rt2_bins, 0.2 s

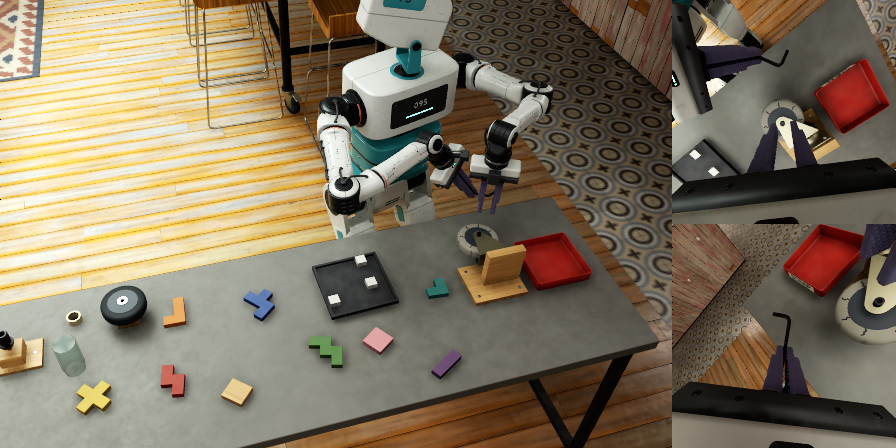R 354 64 969, 21 55 -81, 37 -81 -45, 5. L 489 -4 1045, 0 0 -100, 68 73 0, 24. Base. Camera 1456 -1081 2342, -61 37 -70, 52 86 0

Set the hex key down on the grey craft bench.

0 120 142 124 129 162 88 254 131 122 107 128 128 128 206 128 128 128
